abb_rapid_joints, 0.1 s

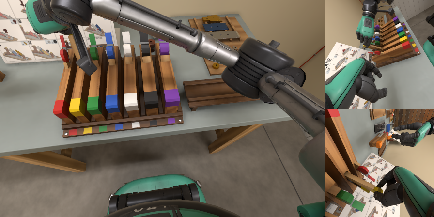R joints 81 7 -67 96 33 -63 -24, 564 179 957, 78 0 -63, 0 100 0, 0, tips 15 36 124, 16 58 125, 7 45 63, -10 43 56, -22 42 51. L joints 60 81 -29 92 117 -90 -58, 469 397 970, 1 0 -100, -33 94 0, 18, tips 15 -24 125, 15 -70 126, 7 -43 74, -10 -40 66, -21 -39 60. Torso joints 172. Base. Camera 167 -11 1195, 48 -9 -87, -14 -99 3
T_ROB_R: MoveAbsJ [81.2,6.6,-67.5,96.2,33.3,-62.5,-24.3], vmax, fine, tool0;
T_ROB_R: g_MoveTo 0.3;
T_ROB_R: Set_thumb [15.1,36.1,124.4];
T_ROB_R: Set_index [15.8,57.6,125.3];
T_ROB_R: Set_middle [6.5,45.2,62.8];
T_ROB_R: Set_ring [-10.1,42.6,55.7];
T_ROB_R: Set_little [-22.1,42.2,51.0];
T_ROB_L: MoveAbsJ [60.2,80.7,-28.9,91.7,116.8,-90.4,-58.2], vmax, fine, tool0;
T_ROB_L: g_MoveTo 18.0;
T_ROB_L: Set_thumb [14.8,-23.7,124.7];
T_ROB_L: Set_index [15.4,-70.3,126.1];
T_ROB_L: Set_middle [6.6,-43.2,73.5];
T_ROB_L: Set_ring [-9.6,-40.5,66.3];
T_ROB_L: Set_little [-21.1,-38.9,59.6];
Set_torso [171.7];
Set_base [0.0,0.0,0.0];

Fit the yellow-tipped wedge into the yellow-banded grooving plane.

T_ROB_R: MoveAbsJ [80.2,7.4,-68.1,97.9,32.2,-62.7,-23.3], vmax, fine, tool0;
T_ROB_R: g_MoveTo 0.0;
T_ROB_R: Set_thumb [16.3,49.6,120.1];
T_ROB_R: Set_index [17.9,44.8,121.1];
T_ROB_R: Set_middle [6.5,44.6,62.9];
T_ROB_R: Set_ring [-10.2,42.8,55.4];
T_ROB_R: Set_little [-21.5,41.7,51.1];
T_ROB_L: MoveAbsJ [60.2,80.8,-28.8,91.7,116.9,-90.4,-58.2], vmax, fine, tool0;
T_ROB_L: g_MoveTo 18.4;
T_ROB_L: Set_thumb [14.9,-23.4,124.6];
T_ROB_L: Set_index [15.4,-70.2,126.1];
T_ROB_L: Set_middle [6.6,-43.9,73.4];
T_ROB_L: Set_ring [-9.6,-40.6,66.5];
T_ROB_L: Set_little [-20.9,-38.8,59.5];
